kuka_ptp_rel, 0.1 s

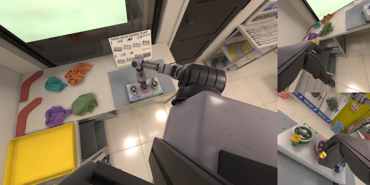R joints -8 38 92 69 -104 -121, 266 -423 914, 0 0 -100, -57 82 0, 20, tips 16 29 124, 22 64 125, 5 64 124, -11 40 64, -27 38 58. L joints -39 2 143 13 -69 -19, 250 240 1022, 0 0 -100, -94 34 0, 96, tips 15 12 123, 26 -105 124, 5 -106 125, -16 -106 122, -40 -102 103. Torso joints 647. Base. Camera 177 -49 1732, 10 -30 -95, -94 -33 0

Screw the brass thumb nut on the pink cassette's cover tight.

R: PTP_REL {A1 -0.12, A2 0.14, A3 0.12, A4 0.11, A5 0.15, A6 -0.07}
R: GRIP(4.6)
R: SET_middle({middle_x 0.0, middle_y -0.9, middle_z 0.0})
R: SET_ring({ring_x 0.0, ring_y 0.0, ring_z -1.6})
R: SET_little({little_x 0.0, little_y 0.0, little_z -1.5})
